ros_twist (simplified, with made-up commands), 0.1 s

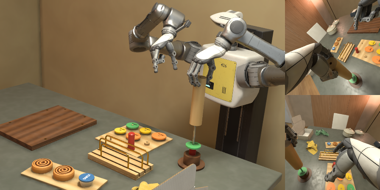R 619 146 357, 2 42 -91, 100 -6 0, 59, tips 10 -1 134, 16 102 136, 7 47 80, -11 44 71. L 618 343 355, 1 -2 -100, -96 28 -2, 37, tips 14 -24 134, 25 -78 136, 7 -77 135, -11 -72 131. Base. Camera 1722 1375 822, -59 -73 -34, -79 61 5

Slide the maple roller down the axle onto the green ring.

right_twist: {linear: {x: 0.000, y: 0.000, z: 0.000}, angular: {x: 0.00, y: 0.00, z: 0.00}}
right_gripper: {position: 0.060}
right_thumb: {thumb_x: 0.000, thumb_y: 0.000, thumb_z: 0.000}
right_index: {index_x: 0.000, index_y: 0.000, index_z: 0.000}
right_middle: {middle_x: 0.000, middle_y: 0.000, middle_z: 0.000}
right_ring: {ring_x: 0.000, ring_y: 0.000, ring_z: 0.000}
left_twist: {linear: {x: 0.007, y: 0.007, z: -0.158}, angular: {x: 0.00, y: 0.00, z: 0.00}}
left_gripper: {position: 0.023}
left_thumb: {thumb_x: 0.000, thumb_y: 0.000, thumb_z: 0.000}
left_index: {index_x: 0.000, index_y: 0.000, index_z: 0.000}
left_middle: {middle_x: 0.000, middle_y: 0.000, middle_z: 0.000}
left_ring: {ring_x: 0.000, ring_y: 0.000, ring_z: 0.000}
cmd_vel: {linear: {x: 0.000, y: 0.000}, angular: {z: 0.00}}
